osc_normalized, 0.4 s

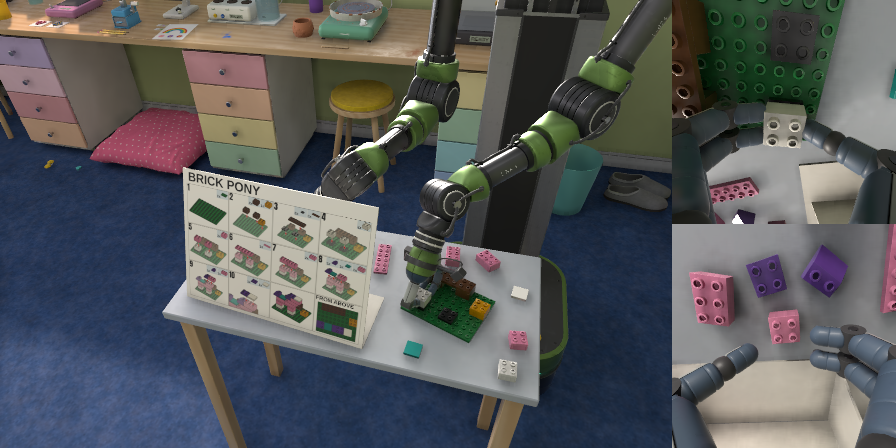R 449 -412 48, 1 0 -100, 4 100 0, 43, tips 0 -30 130, 12 29 131, -12 29 131. L 517 -178 21, -2 1 -100, 95 -32 -2, 27, tips 0 22 129, 12 -22 131, -12 -22 131. Base. Camera 1244 -96 848, -72 -26 -65, -30 95 -5

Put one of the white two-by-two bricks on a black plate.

[0.000, 0.000, 0.000, 0.000, 0.000, 0.000, 0.33, 0.000, 0.000, 0.000, 0.000, 0.000, 0.000, 0.000, 0.000, 0.000, -0.001, 0.004, -0.037, 0.000, 0.000, 0.000, 0.81, 0.000, 0.000, 0.000, 0.000, 0.000, 0.000, 0.000, 0.000, 0.000, 0.000, 0.000, 0.000]
